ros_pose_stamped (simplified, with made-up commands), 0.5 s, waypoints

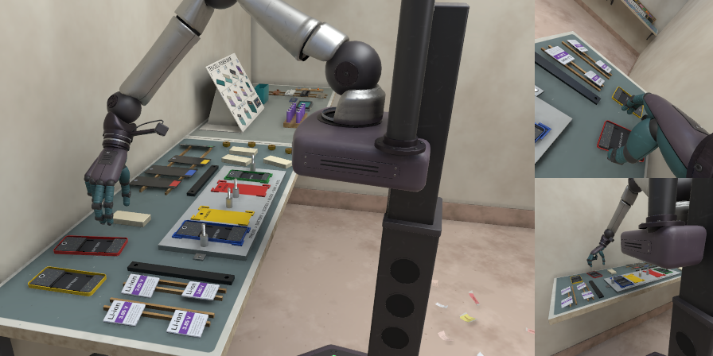R 533 215 99, 0 0 -100, -15 99 0, 77, tips 15 1 124, 23 93 125, 7 93 125, -10 40 66, -22 39 59. Base. Camera -99 981 573, 31 -87 -39, -94 -34 1
pose: {position: {x: 0.5332, y: 0.2146, z: 0.0988}, orientation: {x: 0.075, y: -0.997, z: -0.002, w: 0.001}}
gripper: {position: 0.0773}
thumb: {thumb_x: 0.0152, thumb_y: 0.0009, thumb_z: 0.1241}
index: {index_x: 0.0233, index_y: 0.0931, index_z: 0.1252}
middle: {middle_x: 0.0067, middle_y: 0.0933, middle_z: 0.1250}
ring: {ring_x: -0.0101, ring_y: 0.0403, ring_z: 0.0662}
little: {little_x: -0.0216, little_y: 0.0390, little_z: 0.0594}
base: {forward: 0.0000, left: 0.0000, turn_left: 0.000}

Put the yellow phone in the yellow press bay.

pose: {position: {x: 0.5664, y: 0.3634, z: 0.0683}, orientation: {x: 0.074, y: -0.997, z: -0.004, w: -0.001}}
gripper: {position: 0.0777}
thumb: {thumb_x: 0.0153, thumb_y: 0.0006, thumb_z: 0.1241}
index: {index_x: 0.0233, index_y: 0.0933, index_z: 0.1252}
middle: {middle_x: 0.0067, middle_y: 0.0935, middle_z: 0.1250}
ring: {ring_x: -0.0102, ring_y: 0.0402, ring_z: 0.0655}
little: {little_x: -0.0214, little_y: 0.0393, little_z: 0.0594}
base: {forward: -0.0003, left: 0.0000, turn_left: 0.000}
